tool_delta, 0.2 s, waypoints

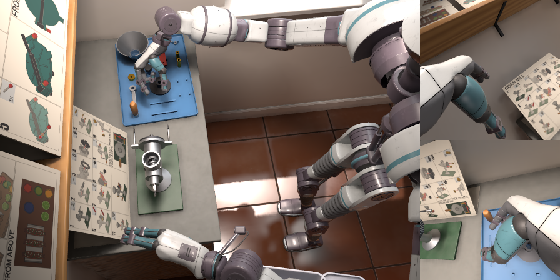R -201 1232 823, 25 69 -68, -93 37 3, 32, tips 21 22 153, 22 94 155, 9 54 93. L -142 1008 203, -62 77 17, 74 64 -20, 119, tips 21 14 152, 30 -130 154, 6 -130 154. Base. Camera 2225, 0 90 44, 100 0 0

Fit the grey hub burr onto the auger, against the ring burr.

R483502490494483492499t500500500i500500500m499500500 L500500500t500500500i500500500m500500500 B500500500
